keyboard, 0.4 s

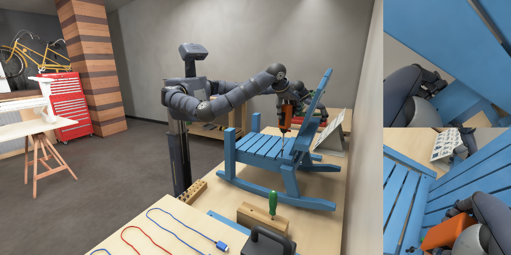R 402 235 831, 0 100 -1, 82 1 58, 36, tips 15 21 124, 21 72 126, 4 72 125, -12 72 122, -27 68 109. L 679 337 1029, 3 100 -2, -74 4 68, 43, tips 15 -17 124, 21 -76 126, 3 -76 125, -13 -75 122, -28 -86 110. Base. Camera 664, -2 30 95, 100 7 0

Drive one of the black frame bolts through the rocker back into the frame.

R> d4 f17 x15 L> x15
